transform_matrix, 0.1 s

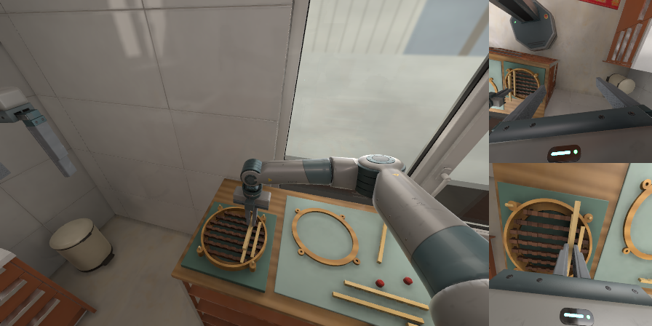R 586 -63 117, -1 0 -100, -33 -94 1, 11. L 475 426 499, 0 0 -100, 0 100 0, 128. Base. Camera 143 -4 742, 80 -6 -59, -7 -100 0
right matrix: 0.944 -0.330 -0.007 0.586 -0.330 -0.944 -0.003 -0.063 -0.006 0.006 -1.000 0.117; gripper: 0.011
left matrix: -1.000 0.000 -0.002 0.475 0.000 1.000 0.001 0.426 0.002 0.001 -1.000 0.499; gripper: 0.128
base: 0.000 0.000 0.000

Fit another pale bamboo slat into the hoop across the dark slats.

right matrix: 0.942 -0.337 -0.006 0.596 -0.337 -0.942 0.003 0.008 -0.007 -0.001 -1.000 0.121; gripper: 0.000
left matrix: -1.000 0.000 -0.001 0.475 0.000 1.000 0.001 0.426 0.001 0.001 -1.000 0.499
